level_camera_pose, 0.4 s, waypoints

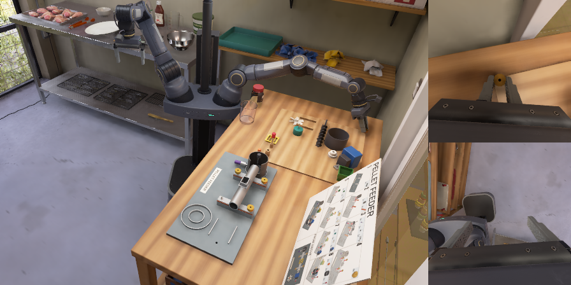R -373 661 1441, 0 100 0, -100 0 7, 110. L 796 882 1265, 36 87 -34, -68 0 -73, 22. Base. Camera 910, 3 62 78, 100 -5 0
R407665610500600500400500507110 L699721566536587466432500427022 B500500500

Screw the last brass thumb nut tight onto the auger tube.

L697716567537587468435500424001
